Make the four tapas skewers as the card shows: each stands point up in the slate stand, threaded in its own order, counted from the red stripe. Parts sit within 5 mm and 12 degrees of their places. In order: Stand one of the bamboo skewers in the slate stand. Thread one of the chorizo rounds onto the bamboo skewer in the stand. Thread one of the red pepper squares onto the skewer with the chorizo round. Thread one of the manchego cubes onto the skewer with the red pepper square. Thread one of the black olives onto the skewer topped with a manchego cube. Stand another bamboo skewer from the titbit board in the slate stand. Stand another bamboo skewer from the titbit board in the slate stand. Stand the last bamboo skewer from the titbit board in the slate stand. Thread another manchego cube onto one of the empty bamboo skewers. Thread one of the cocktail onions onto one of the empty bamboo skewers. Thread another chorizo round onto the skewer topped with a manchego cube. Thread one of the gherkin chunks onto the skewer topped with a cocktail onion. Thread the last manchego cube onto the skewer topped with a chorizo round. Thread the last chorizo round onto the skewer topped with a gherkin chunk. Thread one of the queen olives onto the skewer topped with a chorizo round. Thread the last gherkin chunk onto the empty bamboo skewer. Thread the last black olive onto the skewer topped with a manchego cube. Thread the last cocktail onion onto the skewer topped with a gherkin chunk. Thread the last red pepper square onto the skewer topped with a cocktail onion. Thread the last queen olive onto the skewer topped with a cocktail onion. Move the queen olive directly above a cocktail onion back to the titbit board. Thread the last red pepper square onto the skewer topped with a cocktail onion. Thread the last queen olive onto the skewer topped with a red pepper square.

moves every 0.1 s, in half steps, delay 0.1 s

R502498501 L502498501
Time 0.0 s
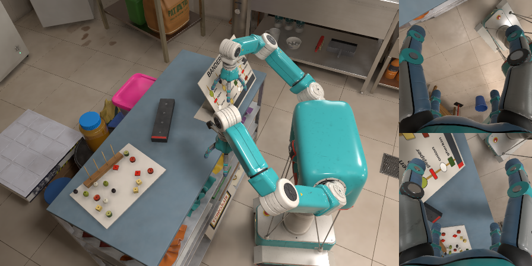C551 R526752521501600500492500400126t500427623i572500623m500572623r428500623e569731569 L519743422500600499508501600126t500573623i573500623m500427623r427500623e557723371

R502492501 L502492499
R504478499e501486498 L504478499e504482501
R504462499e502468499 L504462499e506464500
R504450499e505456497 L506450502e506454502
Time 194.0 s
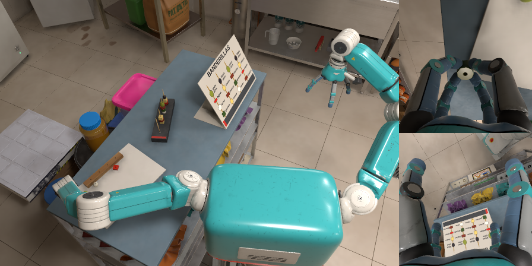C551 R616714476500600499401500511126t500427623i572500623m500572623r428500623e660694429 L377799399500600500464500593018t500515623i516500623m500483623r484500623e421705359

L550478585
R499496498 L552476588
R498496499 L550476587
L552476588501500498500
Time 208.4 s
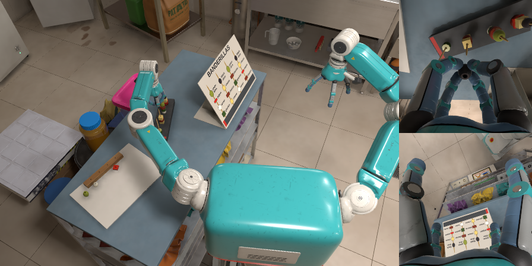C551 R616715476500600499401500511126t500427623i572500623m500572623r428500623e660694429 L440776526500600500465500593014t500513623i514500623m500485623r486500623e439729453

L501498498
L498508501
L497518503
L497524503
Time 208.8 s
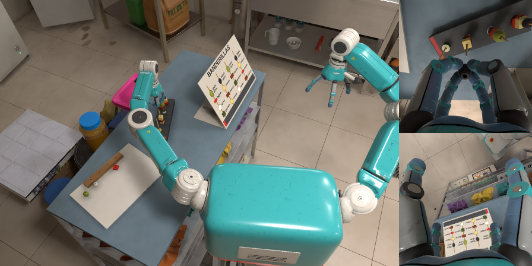C551 R616715476500600499401500511126t500427623i572500623m500572623r428500623e660694429 L439778526500600500465500594014t500513623i514500623m500485623r487500623e440730454

L498524501
L498522499
L501520498
L501522498
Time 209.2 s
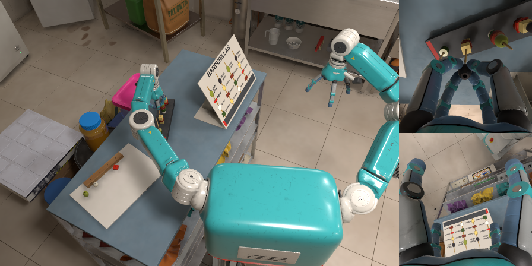C551 R616715476500600499401500511126t500427623i572500623m500572623r428500623e660694429 L439784527500600500465500594014t500513623i514500623m500485623r487500623e440732454

L501524498
L500530500
L500538500t500492496i487500493m501512494r513500493
L500542500t500497499i495500498m500504498r504500498
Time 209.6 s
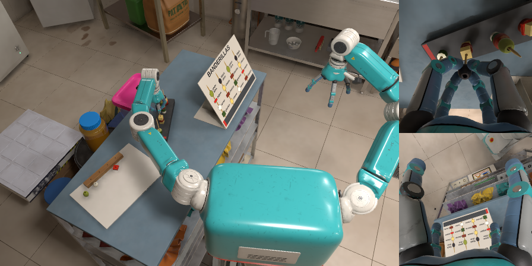C551 R616715476500600499401500511126t500427623i572500623m500572623r428500623e660694429 L439790527500600500465500594014t500513623i514500623m500485623r487500623e440736454

L500540500t500501500i501500500m500499500r499500500
L500526500t500502500i502500500m500498500r498500500
L501512498t500503500i503500500m500497500r497500500
Lt500504500i503500500m500497500r497500500
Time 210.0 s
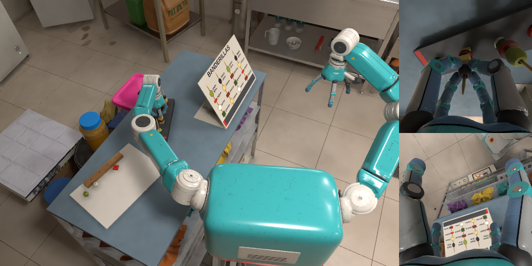C551 R616715476500600499401500511126t500427623i572500623m500572623r428500623e660694429 L439798527500600500465500594019t500515623i516500624m500483623r484500623e440739455

Lm500497500
Li502500500m500499500r498500500
hold
L501492498
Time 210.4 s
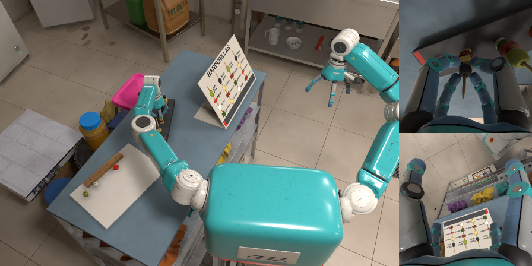C551 R616715476500600499401500511126t500427623i572500623m500572623r428500623e660694429 L439798527500600500465500594025t500519623i519500624m500481623r482500623e440739455

L501474498
L501448498
L499420498
L494406490t500501500i501500500m500499500r499500500
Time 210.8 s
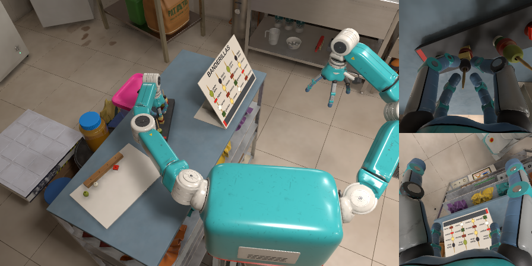C551 R616714476500600499401500511126t500427623i572500623m500572623r428500623e660694429 L439789527500600500465500594025t500519623i519500624m500481623r481500623e440735454

L473430462500502500500
L448466431500504500500t500503500i502500500m500498500r497500500
L431496414498504499500r498500500
L432508410498506499500t500503500i503500500m500497500r497500500
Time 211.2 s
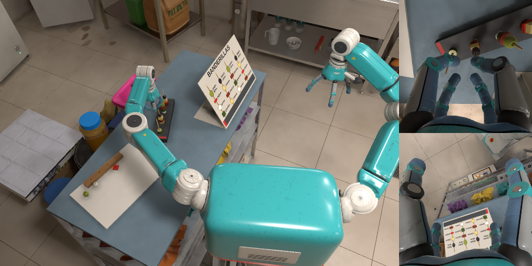C551 R616714476500600499401500511126t500427623i572500623m500572623r428500623e660694429 L430780515500600500467500594028t500521623i521500624m500479623r479500623e427729442

L436514413500506500500
L434516413501506498500t500503500i503500500m500497500r497500500
L432518412501504498500
L432518412500504500500t500503500i503500500m500497500r497500500
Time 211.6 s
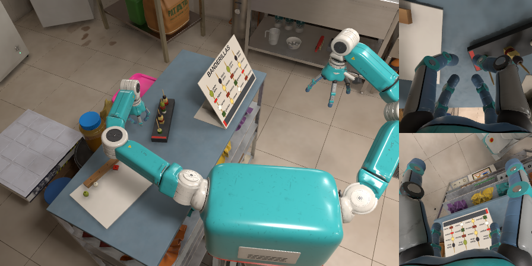C551 R616715476500600499401500511126t500427623i572500623m500572623r428500623e660694429 L417783498500600500470500596034t500524624i523500624m500477623r477500623e415726424

L434518413500506500500
L434520413t500503500i503500500m500497500r497500500
L434520413500504500500
L432518412500506500500t500503500i503500500m500497500r497500500
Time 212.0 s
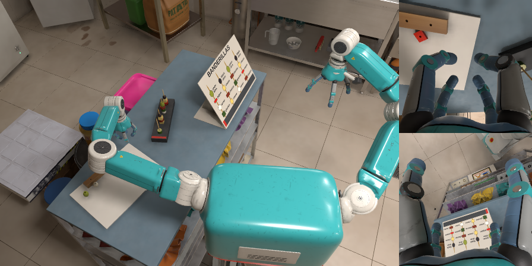C551 R616715476500600499401500511126t500427623i572500623m500572623r428500623e660694429 L401789477500600500474500597040t500527624i526500624m500474623r474500623e411720407

L434518413500506500500
L434520413500504500500t500502500i503500500m500497500r497500500
L431520414500504500500
L431520414500504500500
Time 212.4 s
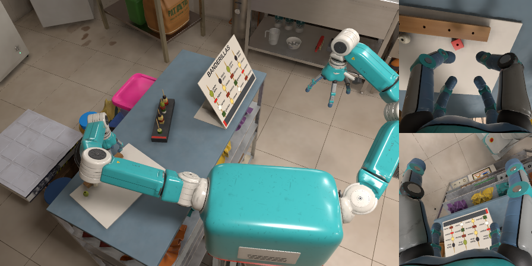C551 R616715476500600499401500511126t500427623i572500623m500572623r428500623e660694429 L389793461500600500478500597045t500529624i529500624m500471623r471500623e411713396

L435522415500504500500e502488468
L438524420500506500500
L451528436
L462532449499502502500
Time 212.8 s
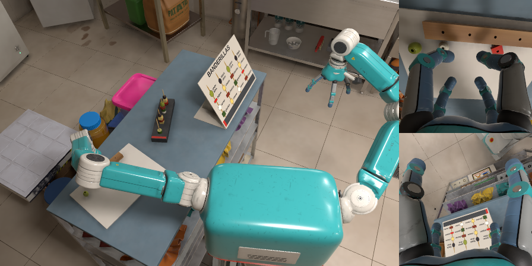C551 R616715476500600499401500511126t500427623i572500623m500572623r428500623e660694429 L375798443501600501481500598046t500530624i530500624m500470623r470500623e411712390

L477530469499502502500
L489522487
L497512495
hold
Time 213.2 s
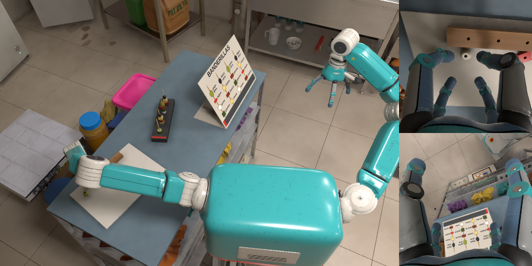C551 R616715476500600499401500511126t500427623i572500623m500572623r428500623e660694429 L371805438500600500483500598046t500530624i530500624m500470623r470500623e411713391

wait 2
L500496500
hold
L501496502
hold
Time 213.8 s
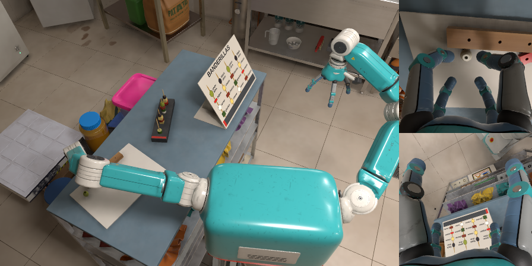C551 R616715476500600499401500511126t500427623i572500623m500572623r428500623e660694429 L371805438500600500482500598046t500530624i530500624m500470623r470500623e411713391

hold
hold
L510504492
L521514485
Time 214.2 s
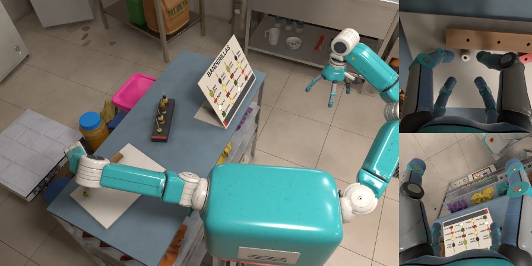C551 R616715476500600499401500511126t500427623i572500623m500572623r428500623e660694429 L372805438500600500482500598046t500530624i530500624m500470623r470500623e411713391

L523526481
L521534485
L513536491
L505530497
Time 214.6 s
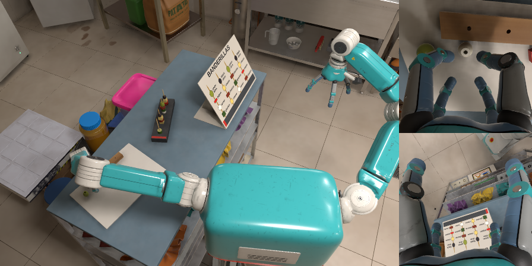C551 R616715476500600499401500511126t500427623i572500623m500572623r428500623e660694429 L376813435500600500482500598046t500530624i530500624m500470623r470500623e411713391

L501520498
L499512498t500495500i494500500m500505500r505500500
L498504499t500494500r506500500
L495498503t500494500i493500500m500505500r506500500
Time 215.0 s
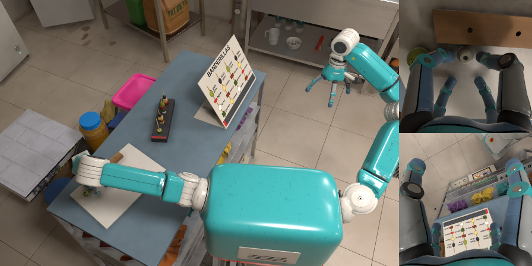C551 R616715476500600499401500511126t500427623i572500623m500572623r428500623e660694429 L376816435500600500482500598038t500525624i525500624m500474623r474500624e410715393

L495496503t500496500m500505500r505500500
L495496503t500495498i493500497m500506498r506500498
Lt500491496i487500494m500512495r512500495
Lt500493497i489500495m500509496r509500496
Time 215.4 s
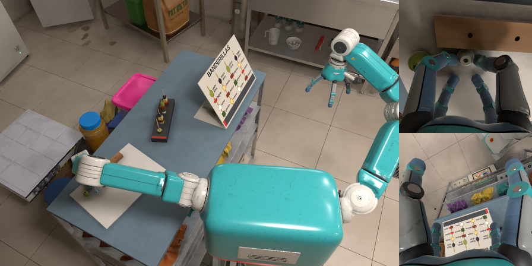C551 R616715476500600499401500511126t500427623i572500623m500572623r428500623e660694429 L375816436500600500482500598025t500521622i521500622m500483621r483500621e410715394

Li491500497m500505498r505500498
Lt500496499i494500498m500499501r499500501
Lt500497499i496500499m500496502r496500502
Lm500497502r497500502
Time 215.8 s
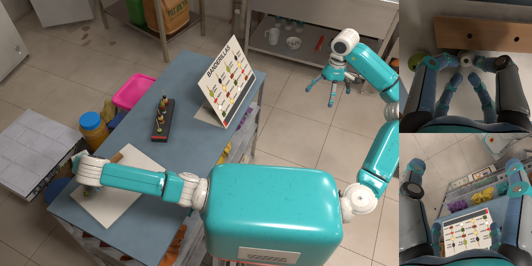C551 R616715476500600499401500511126t500427623i572500623m500572623r428500623e660694429 L375816436500600500482500598025t500521623i521500622m500484620r484500621e410715394

hold
hold
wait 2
Lt500497499i496500499m500499500
Lt500498499i497500499r499500500
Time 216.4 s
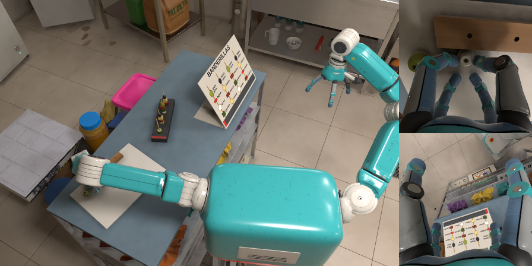C551 R616715476500600499401500511126t500427623i572500623m500572623r428500623e660694429 L375816436500600500482500598026t500521623i521500623m500482622r482500622e410715394

L501498498m500498500r498500500
Li497500499
L504496491i496500499m500500501r499500500
L516494479t500496499i495500498m500502500r502500500
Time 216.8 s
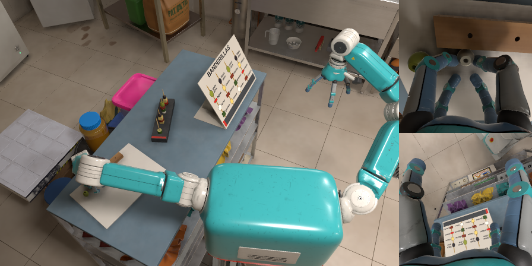C551 R616715476500600499401500511126t500427623i572500623m500572623r428500623e660694429 L376816434500600500483500598028t500522623i522500623m500480622r481500622e410715393

L519496474
L516496479
L509498488t500498499i496500498m500500499r500500499
L503498495t500502500i500500499m500496501r495500501
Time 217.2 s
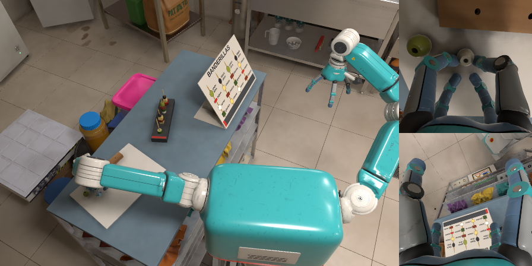C551 R616715476500600499401500511126t500427623i572500623m500572623r428500623e660694429 L379816431500600500483500598026t500522623i521500623m500482621r483500621e411712390

Lt500506500i505500500m500491501r490500501
Lt500506500i507500500m500490501r490500501
Lt500505500i507500501m500493501
Li504500500
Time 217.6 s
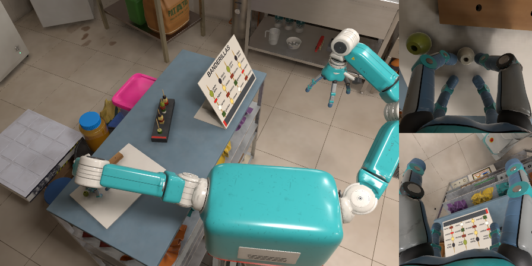C551 R616715476500600499401500511126t500427623i572500623m500572623r428500623e660694429 L379816431500600500483500598041t500528623i527500623m500473623r473500623e411712390

hold
hold
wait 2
L501486498t500499500
L501468498500502500500
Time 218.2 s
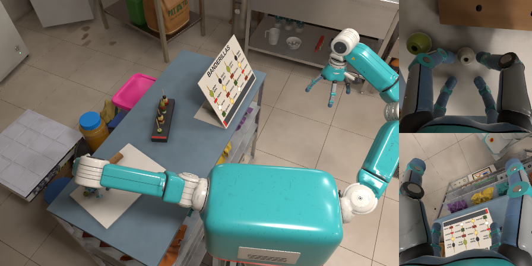C551 R616715476500600499401500511126t500427623i572500623m500572623r428500623e660694429 L379815431500600500483500598043t500528623i529500623m500472623r472500623e411712390

L495454503500508500500i499500500m500502500
L487450509500516500500t500496499i494500499m500507498r506500499
L480458513500518500500t500497500i498500500m500503500r502500500
L482470512500514500500t500496500i496500500m500503500r503500500
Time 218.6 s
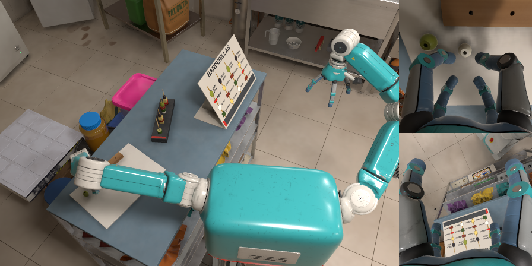C551 R616715476500600499401500511126t500427623i572500623m500572623r428500623e660694429 L376806433500600500492500600036t500526623i526500622m500476622r475500622e412709388

L490484508500508500500t500499500i498500500m500502500
L495492503t500495498i491500497m500509497r508500497
Lt500499500i499500500m500501500r501500500
Lt500496499i495500498m500505498r505500498
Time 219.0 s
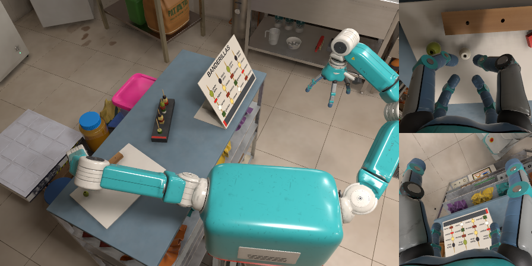C551 R616715476500600499401500511126t500427623i572500623m500572623r428500623e660694429 L375805434500600500495500600028t500522622i521500621m500481621r479500621e412709388

Lt500501501i503500502m500496502r498500502
L498506499t500498500i497500500m500503500r503500500
L495524503t500502501i503500502m500496502r498500502
L495540503m500497501r498500501
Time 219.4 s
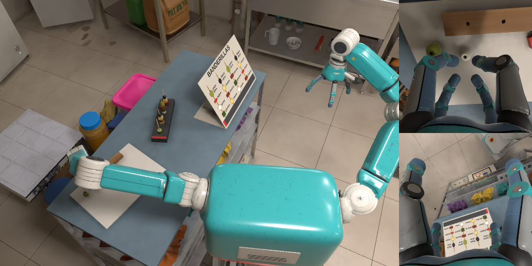C551 R616715476500600499401500511126t500427623i572500623m500572623r428500623e660694429 L374809434500600500495500600029t500522623i521500623m500480623r479500622e412711389

L498544501
L498536499t500496500i496500500m500504500r504500500
L501522498i495500500
L501510498t500496500i495500500m500505500
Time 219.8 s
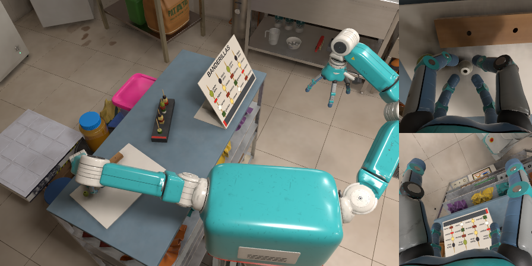C551 R616715476500600499401500511126t500427623i572500623m500572623r428500623e660694429 L374816434500600500495500600026t500520623i520500623m500480623r480500623e410715393

L501502498t500496500i495500500m500505500r505500500
Lt500496500i495500500m500505500r504500500
Lt500496500i495500500m500505500r504500500
Lt500498499i496500498m500504498r503500498
